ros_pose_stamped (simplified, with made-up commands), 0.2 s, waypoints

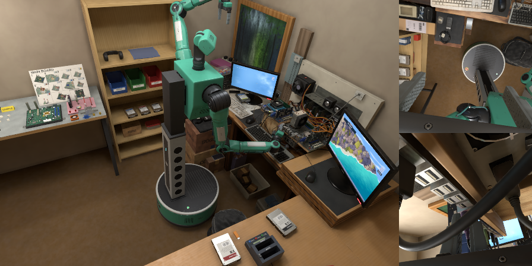R 650 -251 952, 75 63 21, 0 32 -95, 10. L 392 315 1586, 0 0 -100, 0 -100 0, 110. Base. Camera -585 -1286 2068, 36 68 -64, 90 -43 5
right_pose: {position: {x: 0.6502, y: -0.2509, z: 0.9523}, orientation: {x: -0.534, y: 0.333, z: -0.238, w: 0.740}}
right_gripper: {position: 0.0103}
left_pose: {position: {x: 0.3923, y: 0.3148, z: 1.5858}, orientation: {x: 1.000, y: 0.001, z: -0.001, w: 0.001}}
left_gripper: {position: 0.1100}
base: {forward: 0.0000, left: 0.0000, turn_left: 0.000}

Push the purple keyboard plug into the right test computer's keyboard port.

right_pose: {position: {x: 0.6476, y: -0.2507, z: 0.9524}, orientation: {x: -0.536, y: 0.329, z: -0.239, w: 0.740}}
right_gripper: {position: 0.0224}
left_pose: {position: {x: 0.3918, y: 0.3149, z: 1.5860}, orientation: {x: 1.000, y: 0.001, z: -0.001, w: 0.001}}
base: {forward: -0.0002, left: 0.0000, turn_left: 0.000}
